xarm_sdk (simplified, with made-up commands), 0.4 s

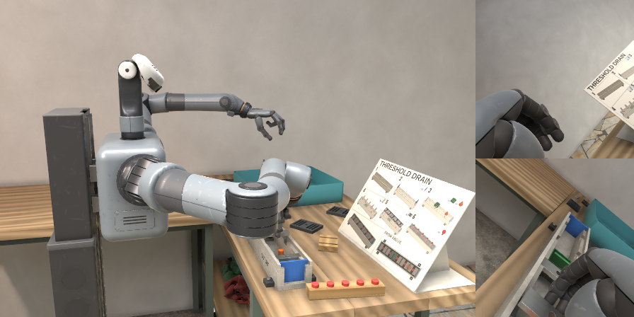R 451 -65 101, 0 2 -100, 3 100 2, 17, tips 17 29 123, 25 63 124, 6 62 124, -13 42 57. L 588 335 328, 44 -22 -87, -78 38 -49, 31, tips 17 -23 124, 26 -71 125, 6 -71 124, -13 -40 67. Base. Camera 56 -1111 565, 25 94 -21, 97 -25 0
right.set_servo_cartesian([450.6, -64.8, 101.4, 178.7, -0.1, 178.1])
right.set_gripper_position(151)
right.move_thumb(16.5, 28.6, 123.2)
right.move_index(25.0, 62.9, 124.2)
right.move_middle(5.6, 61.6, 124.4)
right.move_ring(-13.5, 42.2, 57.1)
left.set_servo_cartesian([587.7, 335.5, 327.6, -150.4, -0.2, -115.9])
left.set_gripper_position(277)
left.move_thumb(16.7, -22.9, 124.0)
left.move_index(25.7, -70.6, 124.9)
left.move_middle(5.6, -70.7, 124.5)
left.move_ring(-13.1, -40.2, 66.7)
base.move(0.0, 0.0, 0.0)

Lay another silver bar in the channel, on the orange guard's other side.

right.set_servo_cartesian([451.1, -64.0, 98.3, 180.1, 0.3, 180.3])
right.set_gripper_position(23)
right.move_thumb(18.3, 42.8, 119.2)
right.move_index(24.0, 56.2, 122.3)
right.move_middle(5.6, 54.6, 121.6)
right.move_ring(-13.3, 41.4, 57.7)
left.set_servo_cartesian([587.3, 335.7, 327.9, -150.4, -0.2, -115.8])
left.move_thumb(16.7, -23.0, 124.0)
left.move_index(25.9, -70.3, 125.0)
left.move_middle(5.6, -70.1, 124.4)
left.move_ring(-13.2, -39.8, 66.5)
